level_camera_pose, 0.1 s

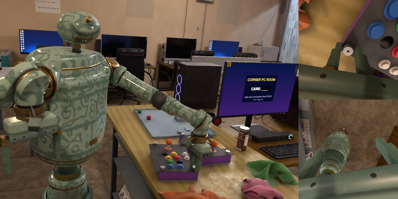R -272 352 594, 1 100 1, -74 1 -68, 110. L 235 557 978, 0 100 0, -44 0 90, 28. Base. Camera 1463, 2 27 96, 100 -7 0
R432588399501600501426501432110 L559639494500600500456500590028 B500500500

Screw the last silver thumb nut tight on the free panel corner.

L559639494500600500421500561028
